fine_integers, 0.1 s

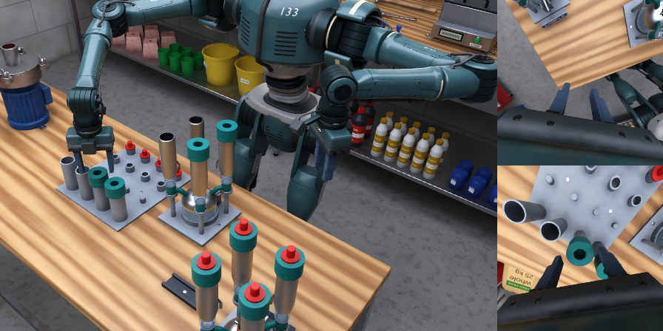R 543 -247 141, 0 -1 -100, -69 73 0, 67. L 357 322 306, 0 0 -100, -62 -79 0, 38. Base. Camera 1140 658 949, -65 -45 -61, -59 81 4
54311,-24688,14134,11566,-29179,70,6691,35655,32238,30636,-29680,10256,-3,3794,0,0,0

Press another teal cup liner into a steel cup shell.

54311,-24690,12634,11566,-29190,64,6691,35665,32240,30631,-29682,10255,-1,3794,0,0,0
